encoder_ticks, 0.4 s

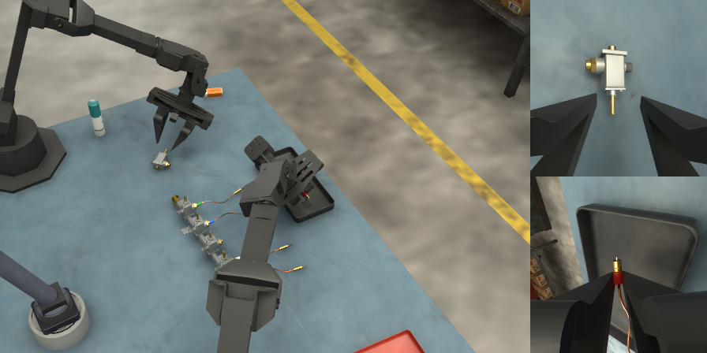R joints 49 54 45 -19 49 -37, 546 14 49, 54 25 -80, -83 0 -56, 6. L joints 21 24 97 12 85 60, 365 304 44, -48 -4 -88, -60 74 30, 34. Camera -7 -686 1050, 37 57 -73, 85 -53 2
2606,2658,2561,1834,2604,1627,6,2290,2321,3155,2190,3016,2732,34

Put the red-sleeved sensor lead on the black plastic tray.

2615,2686,2568,1799,2562,1679,0,2290,2260,3084,2189,3152,2772,40
